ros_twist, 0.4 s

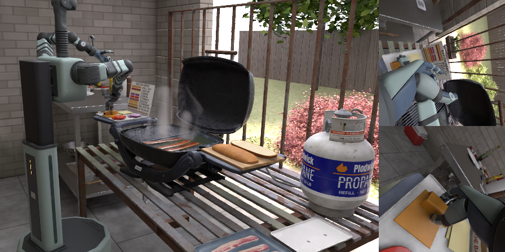R 475 177 282, -1 -4 -100, 18 98 -4, 41, tips 12 16 104, 18 66 105, 4 72 105, -11 67 102. L 466 117 658, 68 -73 1, -48 -43 77, 39, tips 12 -4 104, 13 -74 105, 6 -37 62, -8 -34 55. Base. Camera -949 -1776 772, 73 64 -24, 66 -75 2

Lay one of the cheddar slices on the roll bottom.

right_twist: {linear: {x: 0.002, y: 0.005, z: 0.002}, angular: {x: 0.02, y: 0.00, z: 0.00}}
right_gripper: {position: 0.035}
right_thumb: {thumb_x: 0.000, thumb_y: 0.004, thumb_z: 0.001}
right_index: {index_x: 0.000, index_y: -0.006, index_z: 0.000}
right_middle: {middle_x: 0.000, middle_y: -0.006, middle_z: 0.000}
right_ring: {ring_x: 0.000, ring_y: -0.006, ring_z: 0.000}
left_twist: {linear: {x: 0.000, y: 0.000, z: 0.000}, angular: {x: 0.00, y: 0.00, z: 0.00}}
left_gripper: {position: 0.039}
left_thumb: {thumb_x: 0.000, thumb_y: 0.000, thumb_z: 0.000}
left_index: {index_x: 0.000, index_y: 0.000, index_z: 0.000}
left_middle: {middle_x: 0.000, middle_y: 0.000, middle_z: 0.000}
left_ring: {ring_x: 0.000, ring_y: 0.000, ring_z: 0.000}
cmd_vel: {linear: {x: 0.000, y: 0.000}, angular: {z: 0.000}}
